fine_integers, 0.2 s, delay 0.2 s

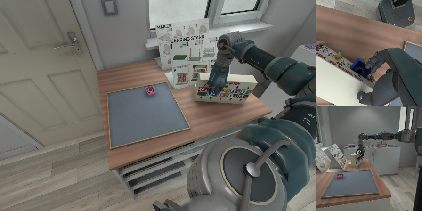R 241 -683 973, 34 -51 -79, -44 65 -62, 51, tips 15 14 125, 24 80 126, 6 80 125, -10 40 66, -21 39 60. Base. Head -50 48. Camera 102 -68 1422, 43 -51 -74, -77 -64 0
24115,-68267,97277,-8164,26802,-9221,5095,1526,1407,12452,2378,8017,12552,636,7987,12539,-977,3998,6599,-2103,3879,5994,0,0,0,-8720,8330

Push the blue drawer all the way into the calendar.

23274,-67282,95750,-8046,26438,-9964,5035,1544,1442,12445,2381,8043,12550,640,7965,12535,-982,4007,6613,-2076,3871,5986,4,-3,3,-8715,8331
